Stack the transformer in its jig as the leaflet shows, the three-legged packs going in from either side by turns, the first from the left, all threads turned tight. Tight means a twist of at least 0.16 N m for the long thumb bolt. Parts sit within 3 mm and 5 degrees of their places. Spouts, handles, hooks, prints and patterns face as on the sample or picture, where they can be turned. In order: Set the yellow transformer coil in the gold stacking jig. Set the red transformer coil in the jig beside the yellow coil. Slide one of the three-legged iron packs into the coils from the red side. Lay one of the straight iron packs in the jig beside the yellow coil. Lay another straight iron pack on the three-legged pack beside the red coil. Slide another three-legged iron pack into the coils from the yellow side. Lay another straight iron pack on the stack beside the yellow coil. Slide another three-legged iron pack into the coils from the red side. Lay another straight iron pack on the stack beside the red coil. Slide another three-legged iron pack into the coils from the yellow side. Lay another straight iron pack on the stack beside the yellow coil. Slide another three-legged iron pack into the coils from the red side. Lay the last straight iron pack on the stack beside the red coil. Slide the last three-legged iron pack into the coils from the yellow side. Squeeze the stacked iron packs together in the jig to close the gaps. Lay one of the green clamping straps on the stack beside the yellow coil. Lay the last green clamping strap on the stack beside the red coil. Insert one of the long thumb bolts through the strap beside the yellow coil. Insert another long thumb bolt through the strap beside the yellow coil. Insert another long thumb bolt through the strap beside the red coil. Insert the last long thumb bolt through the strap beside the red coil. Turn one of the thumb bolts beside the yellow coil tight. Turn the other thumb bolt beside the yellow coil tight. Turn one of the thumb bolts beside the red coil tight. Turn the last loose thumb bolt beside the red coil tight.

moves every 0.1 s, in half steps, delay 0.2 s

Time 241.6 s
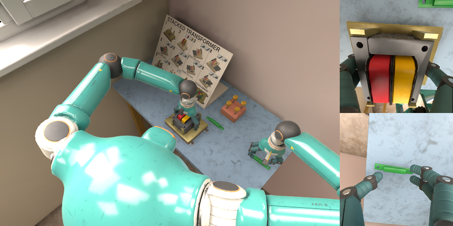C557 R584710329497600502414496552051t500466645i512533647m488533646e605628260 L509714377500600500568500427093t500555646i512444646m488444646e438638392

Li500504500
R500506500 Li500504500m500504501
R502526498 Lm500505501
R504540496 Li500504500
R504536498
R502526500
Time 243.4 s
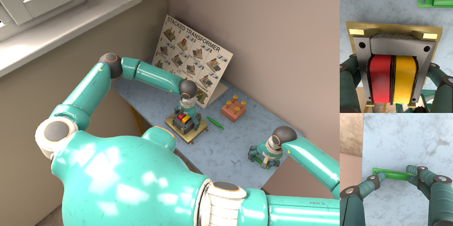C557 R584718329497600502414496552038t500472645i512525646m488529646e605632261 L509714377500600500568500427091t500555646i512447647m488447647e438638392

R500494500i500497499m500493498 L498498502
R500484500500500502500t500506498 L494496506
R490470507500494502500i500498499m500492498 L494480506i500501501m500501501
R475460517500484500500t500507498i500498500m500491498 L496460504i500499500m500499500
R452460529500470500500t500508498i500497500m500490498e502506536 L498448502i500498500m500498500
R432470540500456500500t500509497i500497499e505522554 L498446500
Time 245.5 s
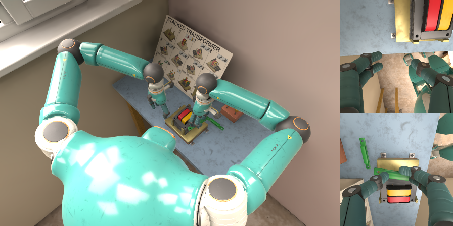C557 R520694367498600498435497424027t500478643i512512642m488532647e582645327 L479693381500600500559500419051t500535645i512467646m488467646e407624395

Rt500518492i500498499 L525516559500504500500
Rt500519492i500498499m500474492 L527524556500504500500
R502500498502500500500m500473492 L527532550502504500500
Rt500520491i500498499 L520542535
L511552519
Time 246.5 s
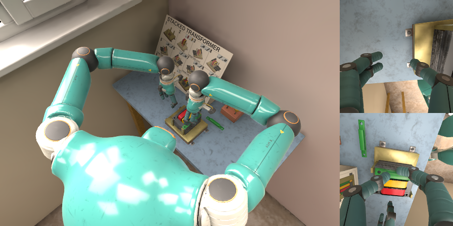C557 R516695369498600498442497419024t500480642i512508640m488534648e580646330 L487706401500600500555501417051t500535645i512467647m488467646e414633396

R500504504498500500500
R500510508t500516493
R499512510i500501500m500474492
R500512508500498502500
R500510504
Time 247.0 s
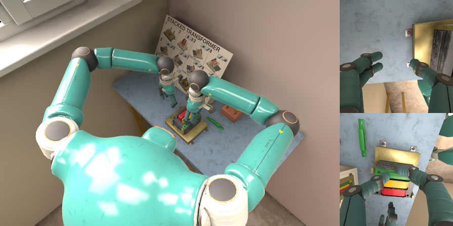C557 R516696370498600497442497419024t500480642i512509641m488534648e579646330 L487706401500600501555501417051t500535645i512467647m488467646e414633396

R500510500
R498506498t500512495i500504501m500477493
R496502498t500501500i500512504m500487497
R494500496t500489503i500520505m500496499
R494500494t500487502i500520504m500499499
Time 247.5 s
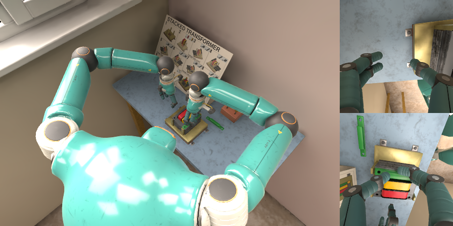C557 R516698371497600497443496418027t500479643i512513642m488533647e579648330 L487706401500600501555501417051t500535645i512467647m488467646e414633396

Rt500487502m500501500
Rt500489501i500507501
Rt500493501
Rt500499500
Rt500503500
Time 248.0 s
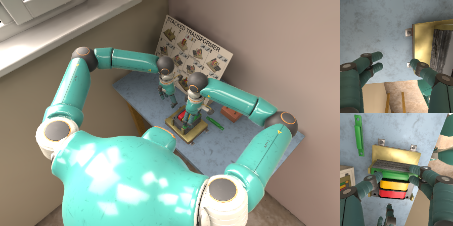C557 R515698370497600497443496418051t500464646i512532646m488532647e578648330 L487706401500600501555501417051t500535645i512467647m488467646e414633396

hold
L502500500
R502486500 L520490499
R506468500t500502500i500498500m500498500 L544474499
R532474498500496500500t500505500i500495500m500495500 L566460496
R566496494500490500500t500505500 L583454493
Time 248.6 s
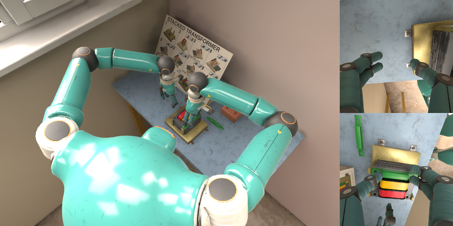C557 R515696370497600497443496418049t500466646i512532647m488532647e579646330 L490704401500600500555501417051t500535645i512467647m488467646e419632396

R593514491500488498500t500505500i500495500m500495500 L583464491502500502500
R605518490502486498500t500505500i500495500m500495500 L573482488
R607520490502484500500t500502500i500498500m500498500 L563502486
R607520492502486500500t500510497i500493498m500493498e548486431 L559514483
R609522492502486498500t500502500i500499500m500499500 L559524479502500500500
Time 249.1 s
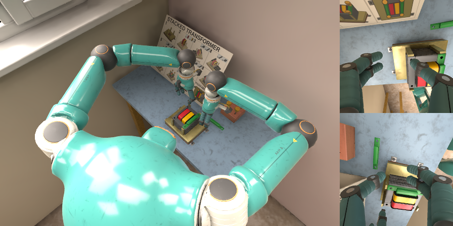C557 R537697368498600498451497413036t500472646i512526647m488525647e592644315 L510696398499600501555502417051t500535645i512467647m488467646e439630392

R609524490502484498500t500508498i500494499m500494499 L561526475
R609524490502484498500t500498501i500501501m500501501 L562526469
R607524492502486498500 L562528465502502500500
R597522493502488500500 L560530463
R581518493500488500500m500502500 L558528461502500500500
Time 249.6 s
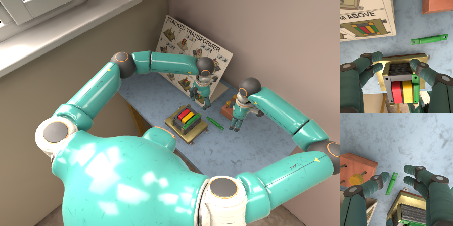C557 R567703366500600499464499407027t500478645i512522646m488521646e601642298 L527703392498600502555502417051t500535645i512467647m488467646e456635384

R550510495 L554528459
L550526459
L534518472
L515508489
hold
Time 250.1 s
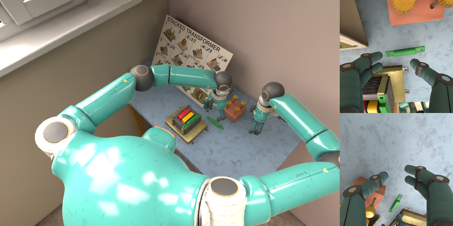C557 R582706364499600499470499405031t500476645i512523647m488524646e603641293 L542710381498600503555503416051t500535645i512467647m488467646e470640373

hold
L504522500502500500500
L508542498
L508542496
L504526500
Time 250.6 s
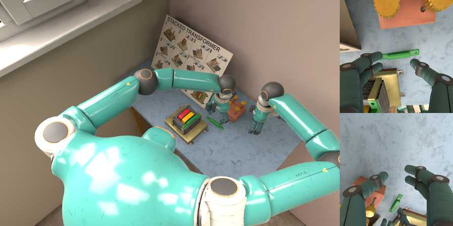C557 R581706364500600499470499405031t500476645i512523647m488524646e603641293 L543712381498600503555504416051t500535645i512467647m488467646e471641372

R500500500 L500514500
hold
hold
Lt500496500i500504500m500504500
Lt500488500i500512500m500512500
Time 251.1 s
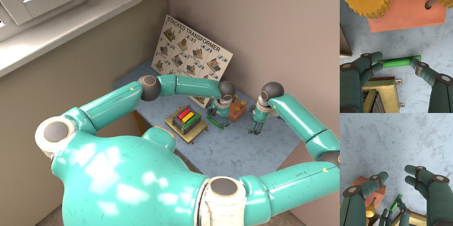C557 R581706364500600499470499405031t500476645i512523647m488524646e603641293 L544719380498600504555504416051t500535645i512467647m488467646e473645370

Lt500494500i500508500m500508500
Lt500496499i500502499m500504499
hold
Lt500492498i500502499m500508498
hold
hold
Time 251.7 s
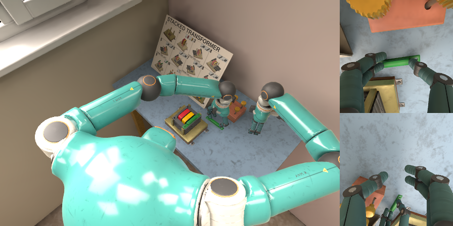C557 R581706364500600499470499405031t500476645i512523647m488524646e603641293 L544719380498600504555504416043t500531645i512473646m488469646e473644370

hold
Lm500508499
L500500500
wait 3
L500500500
L500498500
hold
Lt500494499i500502500
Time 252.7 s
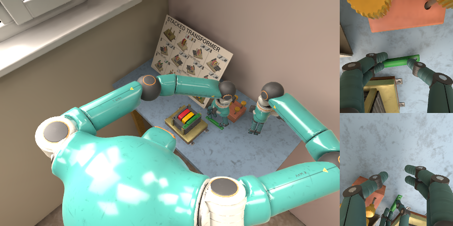C557 R581706364500600499470499405031t500476645i512523647m488524646e603641293 L544719380498600504555504416039t500528645i512476646m488469647e473644370

Lt500494499m500508499
Lt500494499i500503500
Lt500493498i500503499m500508498
Lt500493498m500509498
L500500500t500492498i500502499m500510498
L500490500t500491497i500502499m500511497
L500474502500498500500t500490497i500503499m500512497
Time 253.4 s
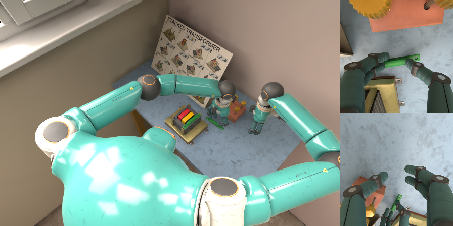C557 R581706364500600499470499405031t500476645i512523647m488524646e603641293 L544718380498600504555504416033t500525645i512480645m488471647e473644370

L490454507500488500500t500490497
L477438513500476500500t500489497i500503500m500513497
L461426524500458500500t500488496m500514496
L448422529500444500500t500488496i500502499m500515496
L446432529500442500500t500487496i500502499m500516496
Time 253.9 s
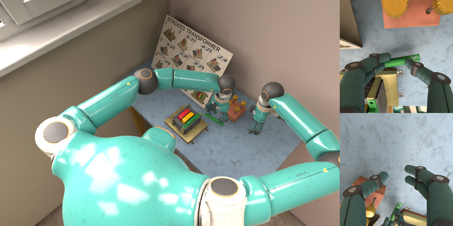C557 R581706364500600499470499405031t500476645i512523647m488524646e603641293 L540707382498600504565504424030t500524645i512483644m488470647e467636377

L449446523498446500500t500486495i500502499m500517495
L457462516498456500500i500502499m500518495
L465474510500462500500t500485495m500519495
L461482508500460502500t500485494i500503499
L456484507500454502500t500484493m500520494
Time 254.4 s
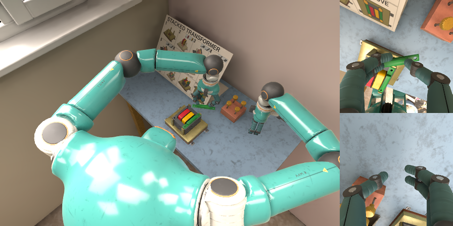C557 R581706364500600499470499405031t500476645i512523647m488524646e603641293 L527692388497600502593503463029t500523644i512486643m488469647e453627386

L458490506500458500500t500483494m500521494e459484516
L462496502498462500500t500483493i500502499m500523493
L460498500498460500500t500483493i500503499
L454502497500456502500t500483493
L456500495500458502500
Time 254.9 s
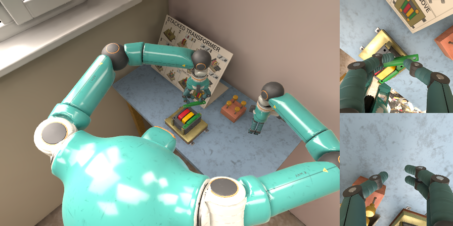C557 R581706364500600499470499405031t500476645i512523647m488524646e602641293 L516689389497600500600503502026t500522644i512489642m488468648e442624391

L462502494500462500500
L464508492500464500500
L465514490500466500500t500484494i500499501
L469522490498472500500
L474528493498478500500
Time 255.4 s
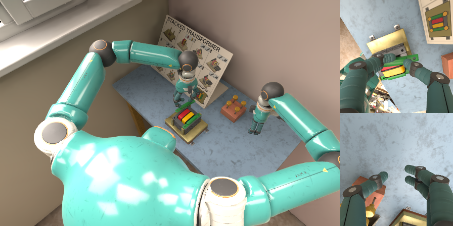C557 R581706364500600499470499405031t500476645i512523647m488524646e602641293 L505690388497600499592503538025t500522644i512491641m488467648e432624394

L486522495500486502500t500485494i500499500m500523494
Lm500522494
hold
L500498500t500486494i500499500
L500500500
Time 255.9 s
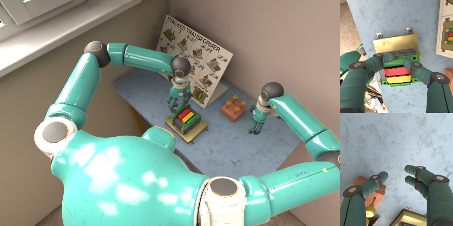C557 R581706364500600499470499405031t500476645i512523647m488524646e602641293 L501695386497600498586504551026t500522644i512489642m488467648e429626394

L504508500500502498500
L506514498498504498500t500484494i500501500m500523494
L506514498498504500500
L502512498
L498508498t500491496i500495501m500518495
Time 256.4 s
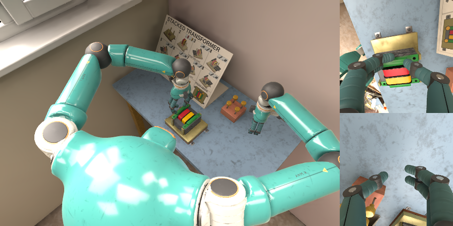C557 R581706364500600499470499405031t500476645i512523647m488524646e602641293 L502698386497600498587504549026t500521644i512489642m488467648e430627394

L496502498t500503500i500486503m500509497
L494502496t500511502i500479504m500501499
Lt500512501
L498500498t500512502i500489502m500497500
Lt500510501m500498500
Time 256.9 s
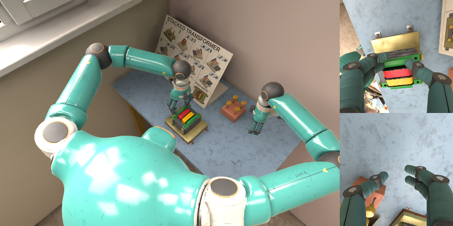C557 R581706364500600499470499405031t500476645i512523647m488524646e602641293 L501698385497600498587504549036t500526644i512475645m488470646e429628394

Lt500505501
Lt500499500
Lt500497500
hold
R500498502 L500498500
R491490516 L500482502
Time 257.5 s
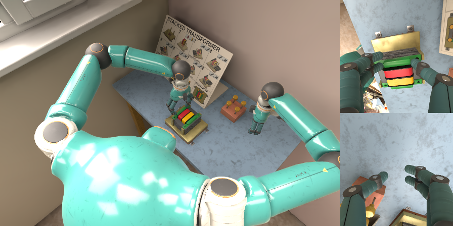C557 R581706364500600499470499405031t500476645i512523647m488524646e602641293 L501698385497600498587504549050t500535646i512468647m488468647e429628394

R478480531 L498468508500496500500
R467470546 L488480527500484498500
R461464556502500498500 L479504551502468498500
R456462562 L472520575502456500500
R456466562 L467526586502448500500
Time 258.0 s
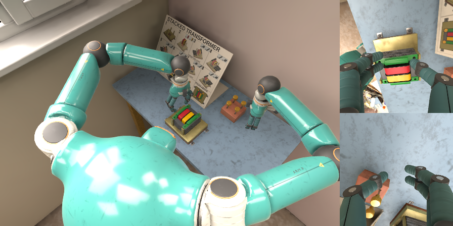C557 R577702370499600499470499405031t500476645i512523647m488524646e600641300 L500694388498600498584503554049t500534646i512468647m488468647e427626395

R463476552 L463530590502444498500
R472486538 L463530590502444498500
R485494521 L465530588504446500500
R496500508 L469526582504450500500
R500502500 L476520565502458500500
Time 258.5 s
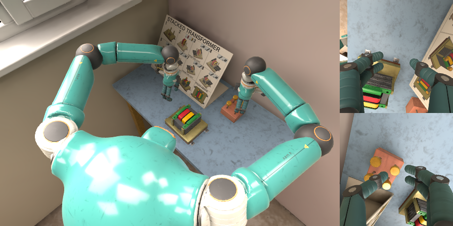C557 R566694386500600500470500405031t500476645i512523647m488524646e592640316 L490702413500600498545501589049t500534646i512468647m488468647e419631396

L483514547502470500500
L491508524502486500500
hold
L500500500
hold
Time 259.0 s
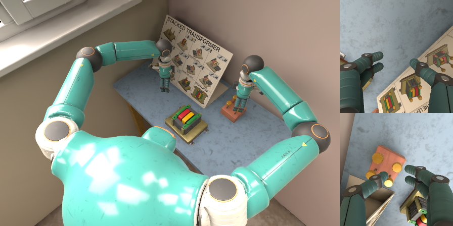C557 R566694386500600500470500405031t500476645i512523647m488524646e592640316 L485706426500600500519500598049t500534646i512468647m488468647e418633396

R500504500
R504518500
R506532498
R504532498
R502524500
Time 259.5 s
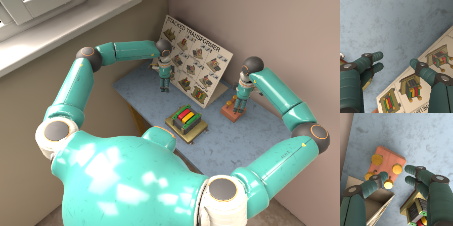C557 R567697386500600500470500405031t500476645i512523647m488524646e592641316 L485706426500600500519500598049t500534646i512468647m488468647e418633396

hold
R500504500
hold
Rt500504500i500495500m500495500
hold
Rt500504500i500495500
Rt500504500i500495500m500495500
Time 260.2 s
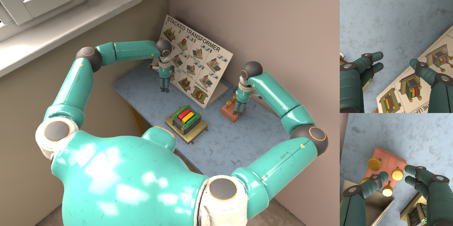C557 R567701386500600500470500405028t500477645i512522647m488522646e592643315 L485706426500600500519500598049t500534646i512468647m488468647e418633396

Rt500504500i500495500m500495500
Rt500504500i500495500
Rt500504500i500495500m500498500
Rt500499500i500494500m500501500
Rt500502499i500498499m500497499
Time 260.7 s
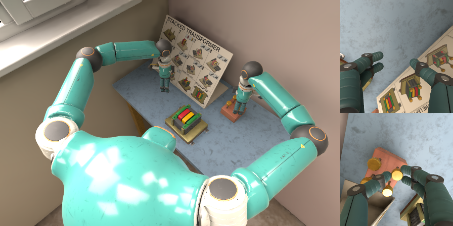C557 R567701386500600500470500405017t500482646i512515647m488517647e592643315 L485706426500600500519500598049t500534646i512468647m488468647e418633396

Rt500505498i500497498m500495498
Rt500505498i500499498m500497499
Ri500498499
Rt500504499
hold
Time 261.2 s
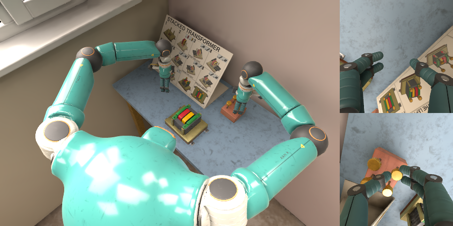C557 R567701386500600500470500405016t500482645i512514646m488516646e592643315 L485706426500600500519500598049t500534646i512468647m488468647e418633396

hold
R498492500
R496480498
R496464500
R498452500i500497499m500497499
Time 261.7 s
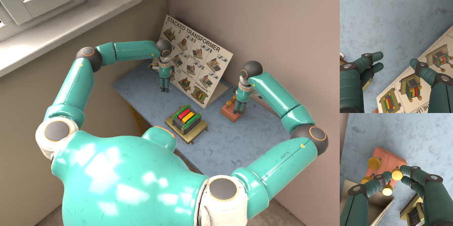C557 R567700386500600500470500405016t500483645i512515647m488516646e592643315 L485706426500600500519500598049t500534646i512468647m488468647e418633396

R496444500
R488444495498506500500
R461456484498522500500t500504499
R429472472500538500500i500496499m500496499
R412480467500546500500
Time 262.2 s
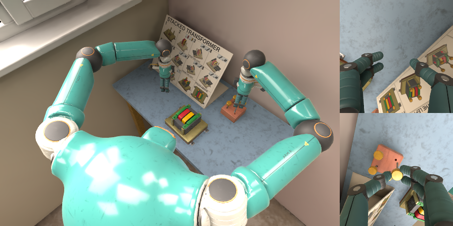C557 R564687385500600500466500406016t500483645i512515647m488516646e592637316 L485706426500600500519500598049t500534646i512468647m488468647e418633396

R406480465500550500500
R404480462500552502500t500505498
R404482462500552502500
R404480462498552500500
R404480462498552500500
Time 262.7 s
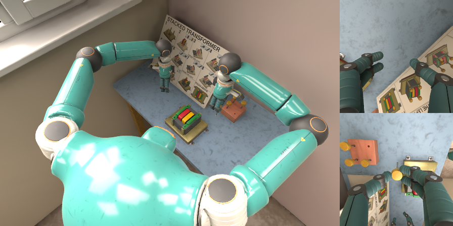C557 R537681374500600501426501433015t500483645i512514647m488516647e589636321 L485706426500600500519500598049t500534646i512468647m488468647e418633396

R406482465500550500500e466472540
R414486467500548500500e464460538
R429494472500540502500e466474532
R449502479498530502500
R474504491498516502500
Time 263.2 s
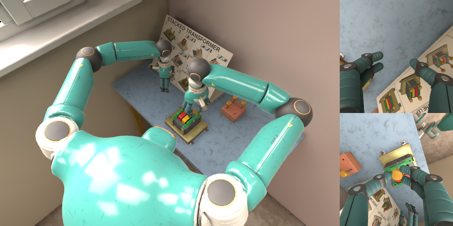C557 R513677365501600501404501471015t500483645i512514647m488516647e579629332 L485706426500600500519500598049t500534646i512468647m488468647e418633396

hold
R500500500
hold
R498500500
R488506501498500498500
R480512503496500498500
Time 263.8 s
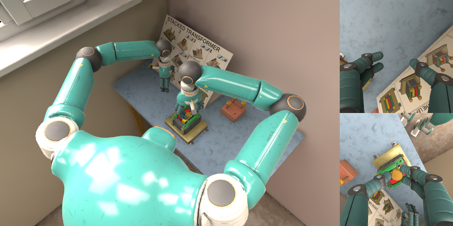C557 R509677364500600500402500478015t500483645i512514647m488516647e577630334 L485706426500600500519500598049t500534646i512468647m488468647e418633396

R484518501
R492520500
R498518500
R500514500
R500510500
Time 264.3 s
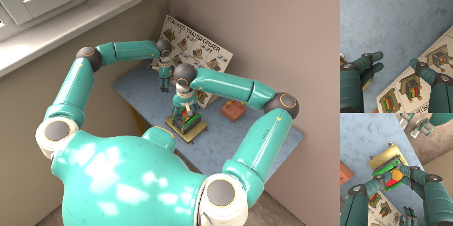C557 R506681364501600498402501478015t500483645i512514647m488516647e574631336 L485706426500600500519500598049t500534646i512468647m488468647e418633396

R500508500
R500506500
hold
hold
R500494500
R500484500
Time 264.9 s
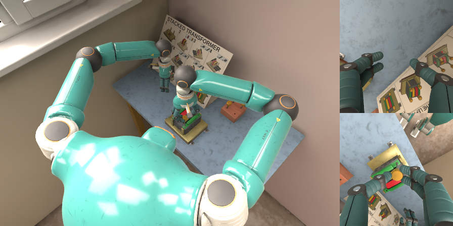C557 R506683364501600499402500478015t500483645i512514647m488516646e574633336 L485706426500600500519500598049t500534646i512468647m488468647e418633396

R502476500
R504476500
R510480501
R516484503
R512490501
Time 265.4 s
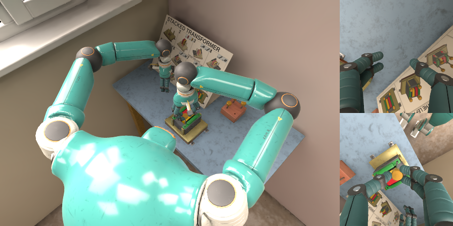C557 R507679364501600499402500478015t500483645i512514647m488516647e574630336 L485706426500600500519500598049t500534646i512468647m488468647e418633396

hold
hold
hold
R490508501
R482518503500500502500
R486522501
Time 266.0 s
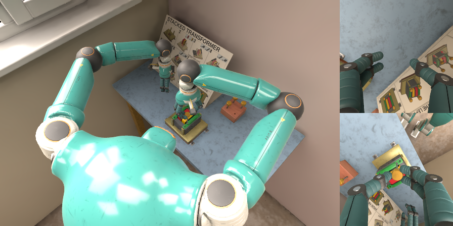C557 R508677364501600499402500478015t500483645i512514647m488516647e575629335 L485706426500600500519500598049t500534646i512468647m488468647e418633396

R496520500
R500516498
R500512498
R498510500
R498510500
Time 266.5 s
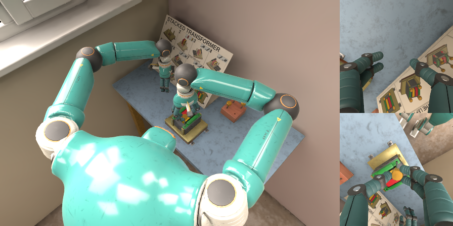C557 R506682364500600498402500478015t500483645i512514647m488516647e574633336 L485706426500600500519500598049t500534646i512468647m488468647e418633396

R500506500
hold
hold
R502494500
R502484500
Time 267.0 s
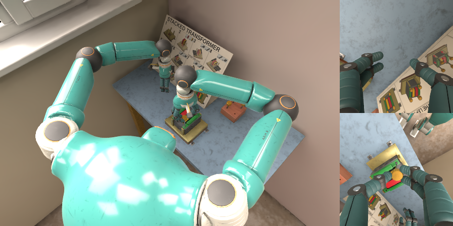C557 R506683364500600499402500478015t500483645i512514647m488516647e574633336 L485706426500600500519500598049t500534646i512468647m488468647e418633396

R502478500
R504476500
R510480501
R516484501
R512492501
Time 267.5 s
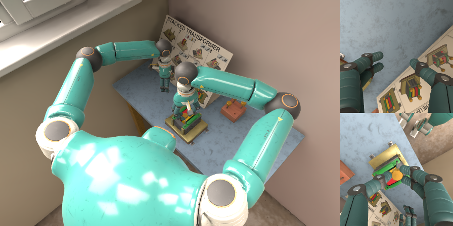C557 R507678364500600499402500478015t500483645i512514647m488516647e575630335 L485706426500600500519500598049t500534646i512468647m488468647e418633396

hold
hold
R490512497498502500500
R482522495
R486524497500500502500
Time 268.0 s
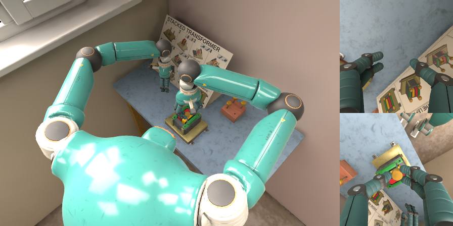C557 R508678364500600498402499479015t500483645i512514647m488516647e575630335 L485706426500600500519500598049t500534646i512468647m488468647e418633396

R494520500
R500516500
R500512500
R500508500
hold
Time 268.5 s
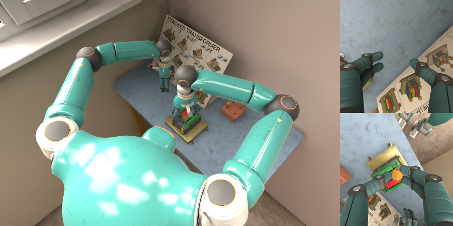C557 R506683364499600498402499479015t500483645i512514647m488516647e575633336 L485706426500600500519500598049t500534646i512468647m488468647e418633396

hold
R500494500
R502484500t500503500
R502476500
R504476500
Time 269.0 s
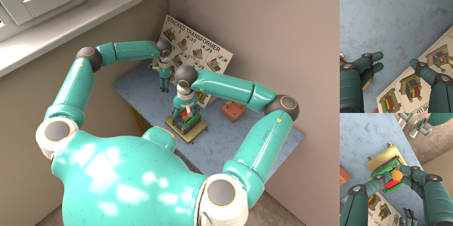C557 R506682364499600498402499479015t500483645i512514647m488516647e575632336 L485706426500600500519500598049t500534646i512468647m488468647e418633396

R510480503
R516484503
R512492501
R504498500
hold
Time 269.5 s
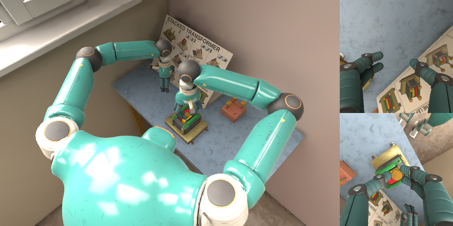C557 R509677364499600498402498479016t500482646i512514647m488516647e576630334 L485706426500600500519500598049t500534646i512468647m488468647e418633396

hold
R490506499502500494500
R480514501505500488500
R482520501503500490500
R492520500
R498518498t500505498
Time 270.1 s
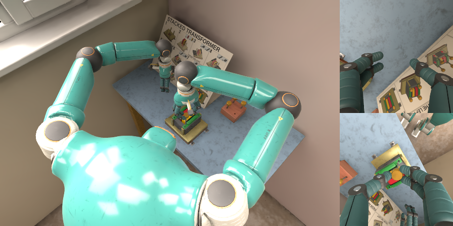C557 R506679364504600500402504479016t500482646i512514647m488516647e572630337 L485706426500600500519500598049t500534646i512468647m488468647e418633396

R500514500
R500510500
R500510500
hold
hold
